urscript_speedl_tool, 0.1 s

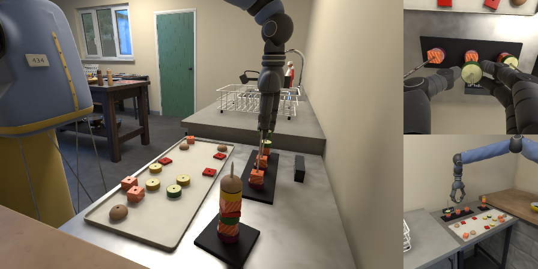R 190 192 589, 0 100 1, 37 0 93, 30, tips 0 -27 176, 15 25 178, -15 25 178. Camera 340, 0 34 94, 100 -1 0

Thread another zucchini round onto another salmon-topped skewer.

speedl(in_tool([0.002, -0.001, 0.151, 0.00, 0.00, 0.00]), a=5)
rq_move(230)
set_thumb([0.000, 0.000, 0.000])
set_index([0.000, 0.000, 0.000])
set_middle([0.000, 0.000, 0.000])
